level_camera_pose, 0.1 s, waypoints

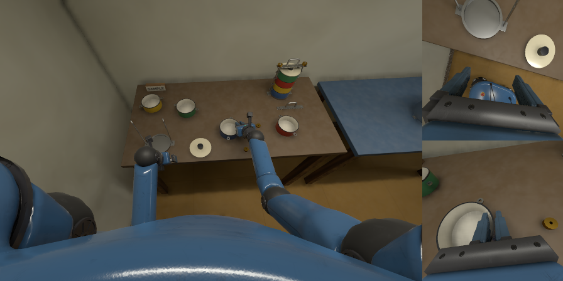R 161 820 580, -20 60 77, 97 0 25, 16. L -218 750 317, 1 95 32, 98 -7 17, 94. Base. Camera 1617, 0 87 50, 100 0 0
R540705395480560577597500525016 L446688329501595532598493517094 B500500500

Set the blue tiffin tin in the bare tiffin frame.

R540705395480560577597500526000 L446687329
